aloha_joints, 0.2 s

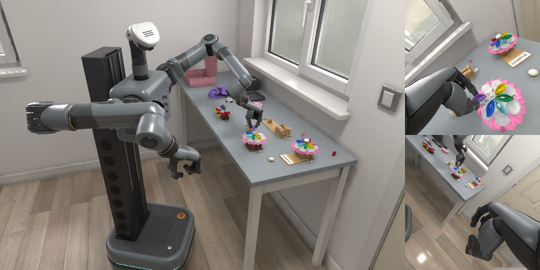R joints 89 147 -82 135 136 -64 -40, 343 -405 203, -1 0 -100, 74 67 -1, 8, tips 17 29 108, 25 63 109, 6 44 75, -13 40 67. L joints 107 72 -103 114 -110 74 -82, 533 173 103, 0 0 -100, -87 -50 0, 2, tips 16 -33 124, 24 -58 125, 6 -45 63, -13 -42 57. Torso joints 530. Base. Camera 546 -1100 757, -18 85 -49, 98 20 -1
[1.859, 1.250, -1.798, 1.988, -1.924, 1.284, -1.431, 0.02, 0.016, -0.033, 0.124, 0.024, -0.058, 0.125, 0.006, -0.045, 0.063, -0.013, -0.042, 0.057, 1.555, 2.559, -1.423, 2.355, 2.371, -1.114, -0.697, 0.08, 0.017, 0.029, 0.108, 0.025, 0.063, 0.109, 0.006, 0.044, 0.075, -0.013, 0.040, 0.067, 0.530, 0.000, 0.000, 0.000]

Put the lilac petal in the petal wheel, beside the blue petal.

[1.857, 1.227, -1.796, 1.983, -1.921, 1.310, -1.386, 0.00, 0.019, -0.041, 0.121, 0.023, -0.049, 0.122, 0.006, -0.045, 0.063, -0.013, -0.041, 0.057, 1.555, 2.558, -1.423, 2.354, 2.371, -1.114, -0.697, 0.08, 0.017, 0.029, 0.108, 0.026, 0.063, 0.109, 0.006, 0.044, 0.075, -0.013, 0.040, 0.066, 0.530, 0.000, 0.000, 0.000]
